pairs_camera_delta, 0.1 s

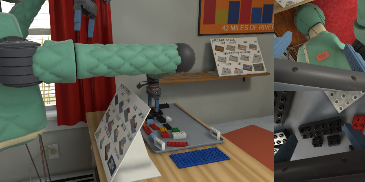R 98 95 1476, 2 96 26, -31 -25 92, 100. L -206 -235 962, -7 100 2, -22 1 -98, 110. Base. Camera 1336, -2 -96 -27

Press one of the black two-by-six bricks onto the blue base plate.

R: position x=+0 y=+1 z=+3 rotation rx=-0.1 ry=+0.0 rz=+0.0 | L: position x=+1 y=-1 z=+2 rotation rx=-0.1 ry=+0.0 rz=+0.0 | base forward=+0 left=+0 turn_left=+0.0
